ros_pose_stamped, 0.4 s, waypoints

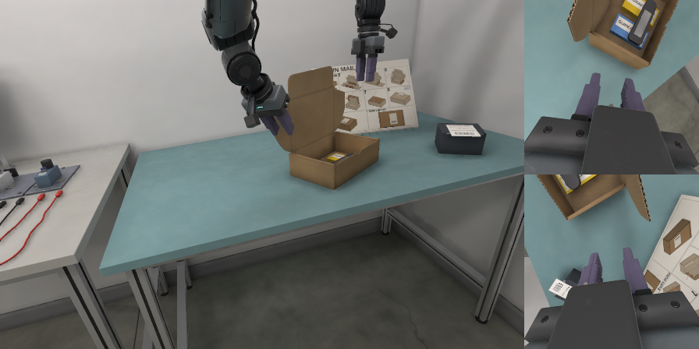R 473 -266 254, -1 7 -100, 93 -38 -3, 32. L 503 155 196, 1 -58 -82, -98 -18 11, 32. Base. Camera 61 707 408, 63 -65 -43, -75 -66 -10
right_pose: {position: {x: 0.4729, y: -0.2664, z: 0.2545}, orientation: {x: -0.829, y: -0.558, z: -0.016, w: 0.029}}
right_gripper: {position: 0.0322}
left_pose: {position: {x: 0.5033, y: 0.1553, z: 0.1962}, orientation: {x: 0.743, y: -0.596, z: 0.196, w: 0.232}}
left_gripper: {position: 0.0324}
base: {forward: 0.0000, left: 0.0000, turn_left: 0.000}

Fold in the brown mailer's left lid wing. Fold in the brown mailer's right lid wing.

right_pose: {position: {x: 0.5421, y: -0.2480, z: 0.2494}, orientation: {x: -0.744, y: -0.666, z: -0.023, w: 0.039}}
left_pose: {position: {x: 0.5788, y: 0.1237, z: 0.1942}, orientation: {x: 0.602, y: -0.662, z: 0.289, w: 0.341}}
base: {forward: 0.0001, left: 0.0000, turn_left: 0.000}
